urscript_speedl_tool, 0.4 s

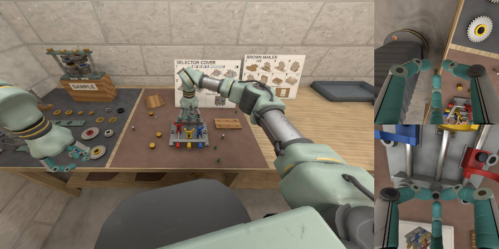R 10 490 520, 0 100 0, -94 0 35, 17, tips 0 -17 132, 14 8 132, -14 8 132. L -368 385 202, 1 100 0, -67 0 74, 23, tips 0 20 147, 17 -10 146, -17 -10 146. Base. Head -12 46. Camera 1376, 0 72 69, 100 0 0

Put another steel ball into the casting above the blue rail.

speedl(in_tool([-0.018, -0.034, -0.072, 0.00, 0.00, 0.00]), a=5) # right
rq_move(217) # right
set_thumb([0.000, -0.004, 0.000]) # right
set_index([0.004, 0.002, 0.000]) # right
set_middle([-0.005, 0.002, 0.000]) # right
speedl(in_tool([0.000, 0.000, 0.000, 0.00, 0.00, 0.00]), a=5) # left
rq_move(213) # left
set_thumb([0.000, 0.000, 0.000]) # left
set_index([0.000, 0.000, 0.000]) # left
set_middle([0.000, 0.000, 0.000]) # left
set_base([0.000, 0.000, 0.000])
set_head([0.00, 0.00])
